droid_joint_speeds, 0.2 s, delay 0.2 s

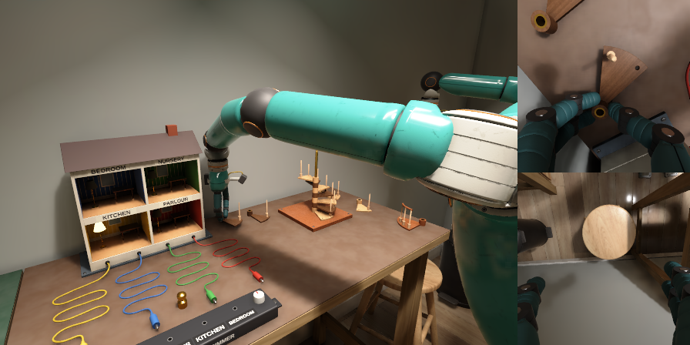R joints 93 95 -56 90 101 -98 -70, 498 -453 957, 0 0 -100, 0 100 0, 126, tips 0 -75 146, 12 74 147, -12 74 147. L joints 121 49 -126 46 -46 68 154, 674 316 810, 1 0 -100, -82 57 -1, 9, tips 0 12 145, 12 -12 146, -12 -16 146. Torso joints 390. Base. Camera -67 642 1183, 81 -51 -29, -54 -84 -2

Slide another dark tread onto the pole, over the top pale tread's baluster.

[0.00, 0.00, 0.00, 0.00, 0.00, 0.00, 0.00, 0.00, 0.000, 0.000, 0.000, 0.000, 0.000, 0.000, 0.000, 0.000, 0.000, 0.34, 0.13, 0.17, 0.53, -0.25, 0.12, -0.97, 1.00, 0.000, 0.000, 0.000, 0.000, 0.000, 0.000, 0.000, 0.005, 0.000, 0.000, 0.000, 0.000, 0.00]
